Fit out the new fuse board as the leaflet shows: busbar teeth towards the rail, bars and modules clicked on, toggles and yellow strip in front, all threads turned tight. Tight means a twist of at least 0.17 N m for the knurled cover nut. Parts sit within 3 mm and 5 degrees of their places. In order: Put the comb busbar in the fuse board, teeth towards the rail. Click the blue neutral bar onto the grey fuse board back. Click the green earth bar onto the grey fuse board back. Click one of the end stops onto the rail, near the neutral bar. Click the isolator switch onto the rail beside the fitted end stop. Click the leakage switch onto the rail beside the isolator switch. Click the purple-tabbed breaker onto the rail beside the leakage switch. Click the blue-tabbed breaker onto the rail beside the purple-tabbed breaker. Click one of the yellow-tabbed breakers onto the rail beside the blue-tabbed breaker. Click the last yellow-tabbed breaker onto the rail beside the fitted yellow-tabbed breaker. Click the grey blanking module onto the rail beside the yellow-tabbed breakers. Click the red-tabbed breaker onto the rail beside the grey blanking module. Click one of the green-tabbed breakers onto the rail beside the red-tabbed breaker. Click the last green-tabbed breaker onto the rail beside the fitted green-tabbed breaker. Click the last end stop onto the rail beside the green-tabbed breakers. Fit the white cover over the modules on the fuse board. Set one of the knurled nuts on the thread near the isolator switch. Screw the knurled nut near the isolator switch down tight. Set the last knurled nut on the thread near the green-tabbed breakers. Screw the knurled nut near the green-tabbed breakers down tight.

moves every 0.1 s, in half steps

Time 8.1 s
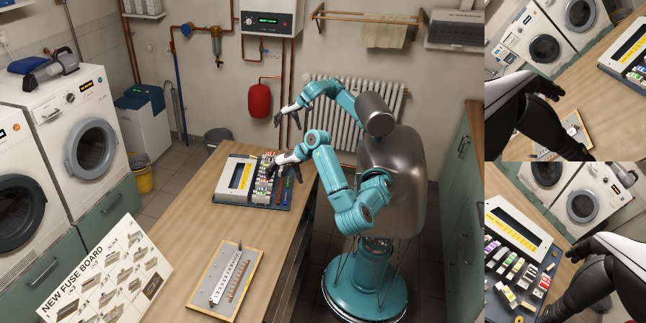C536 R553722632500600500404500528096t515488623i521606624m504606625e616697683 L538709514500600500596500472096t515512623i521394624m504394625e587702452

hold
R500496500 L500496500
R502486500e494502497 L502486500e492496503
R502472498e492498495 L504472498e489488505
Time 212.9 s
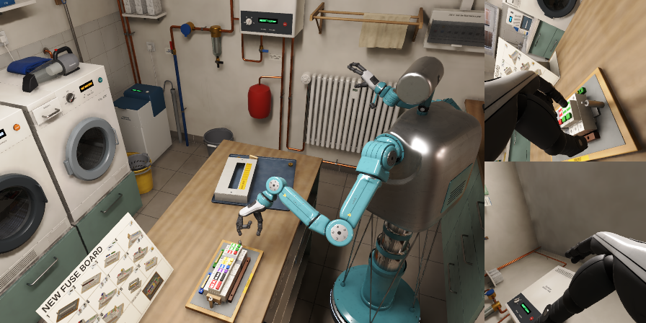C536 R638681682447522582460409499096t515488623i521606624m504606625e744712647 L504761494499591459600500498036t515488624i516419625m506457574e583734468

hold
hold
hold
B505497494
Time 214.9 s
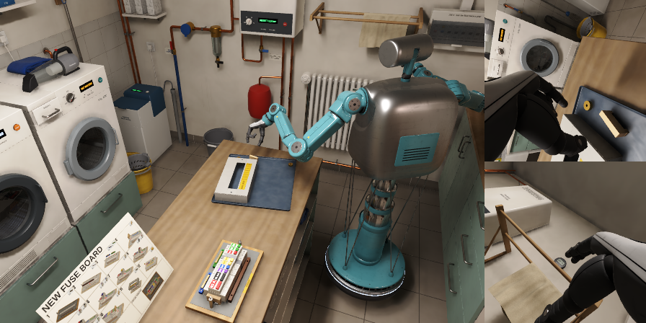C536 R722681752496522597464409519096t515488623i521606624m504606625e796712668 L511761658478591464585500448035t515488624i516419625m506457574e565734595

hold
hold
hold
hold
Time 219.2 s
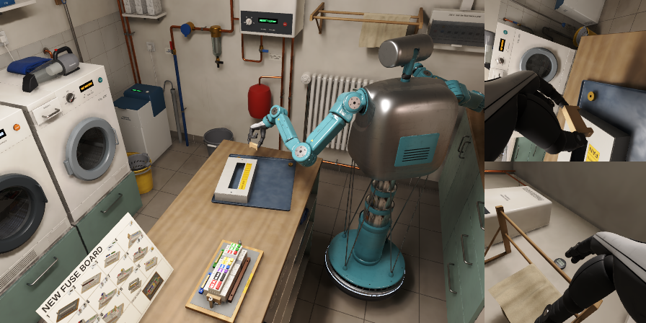C536 R721681751496522597464409519096t515488623i521606624m504606625e795712668 L512757647474591467578500437027t516484624i516425625m505460564e569733582

L504492394500524500500
L503504402498524502500
L500510422498520502500
L500512442500514500500
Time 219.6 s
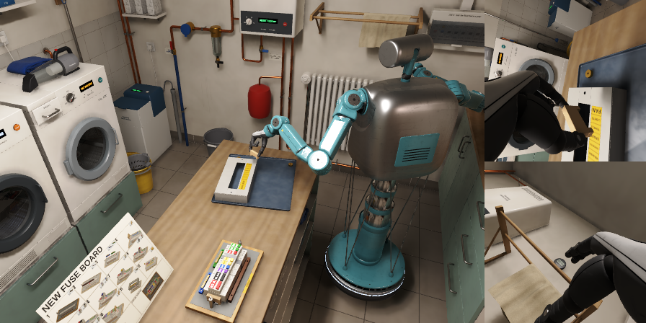C536 R721681751496522597464409519096t515488623i521606624m504606625e795712668 L512756626468590472565500424027t516484624i516425625m505460564e583730565

L501508468
L501504490498502500500
hold
hold
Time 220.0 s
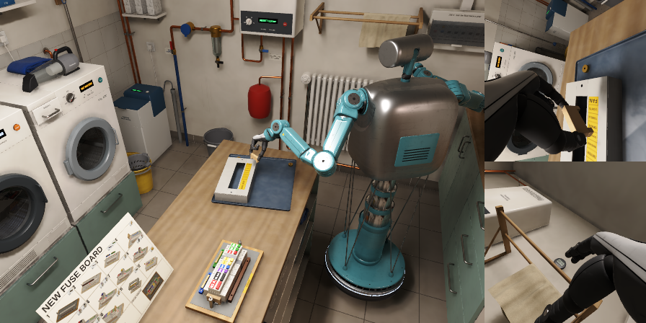C536 R721681751496522597464409519096t515488623i521606624m504606625e795712668 L512758622467590473563499422027t516484624i516425625m505460564e586729562

B499501501
B497505508
B492513520
B486523534
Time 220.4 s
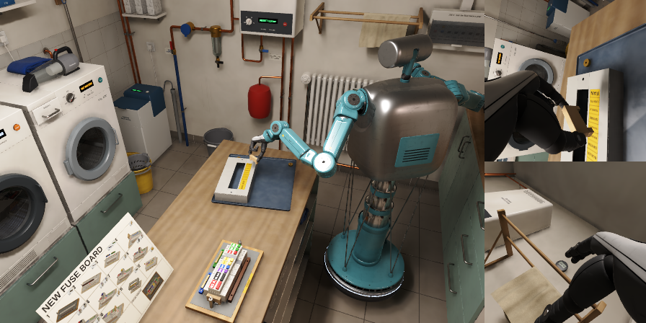C536 R716681751493522597464408518096t515488623i521606624m504606625e792712670 L510757616468590471565499424027t516484624i516425625m505460564e585729557

B481531547
B477538558
L498500498 B473543566
B471545570
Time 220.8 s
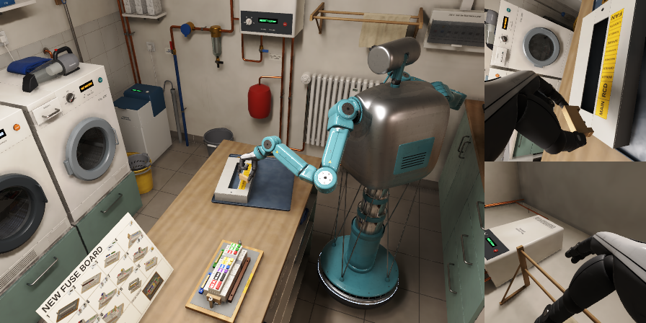C536 R677681742477522595461409512096t515488623i521606624m504606625e766712675 L497757574473590466577499436027t516484624i516425625m505460564e582729529

B470545571
B471544570
B473542566
B477537558
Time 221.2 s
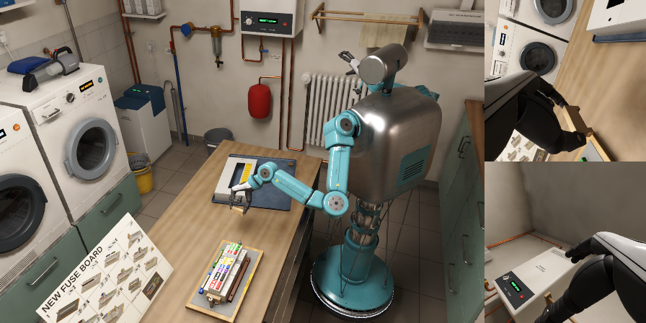C536 R632681722457522588460409503096t515488623i521606624m504606625e733712676 L493758519481590462589499454027t516484624i516425625m505460564e585729493

B481531547
B486523535
B492514522
hold
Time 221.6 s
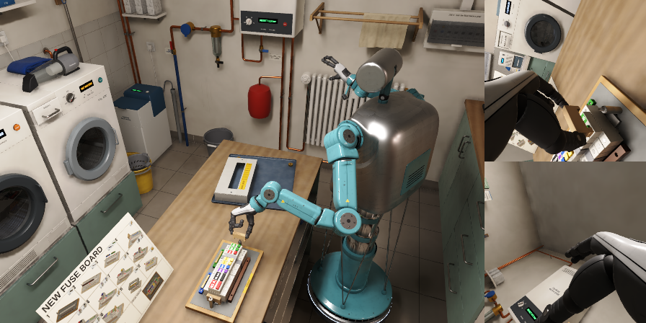C536 R610680706447522582459409498096t515488623i521606624m504606625e716712673 L495758489486591460594499465027t516484624i516425625m505460564e589729475

hold
hold
hold
hold
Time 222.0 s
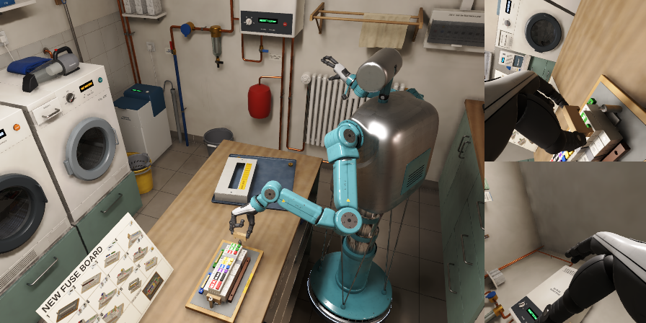C536 R610681707447522582460409499096t515488623i521606624m504606625e716712673 L495757490486590460594499465027t516484624i516425625m505460564e589729475

hold
hold
hold
hold
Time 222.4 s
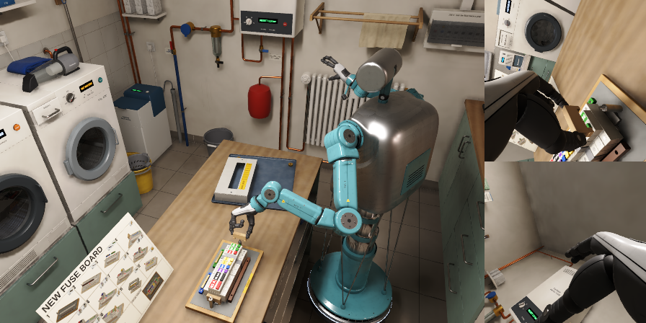C536 R610681707447522582460409499096t515488623i521606624m504606625e716712673 L495757490486590460594499465027t516484624i516425625m505460564e589729475

L494524503502502500500
L487550507502506500500
L489570505
L496576502
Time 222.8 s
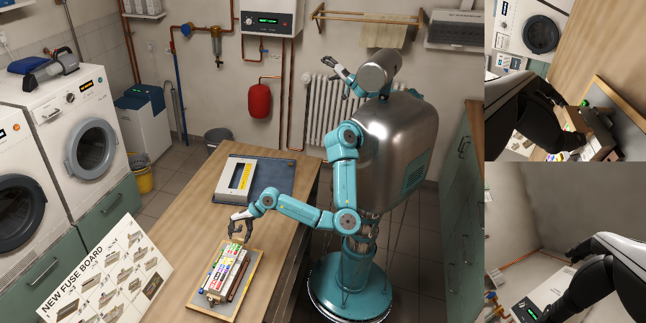C536 R610681707447522582460409499096t515488623i521606624m504606625e716712673 L493767491485591461593499463027t516484624i516425625m505460564e590732477

L500562500
L500542502
L502522502
hold
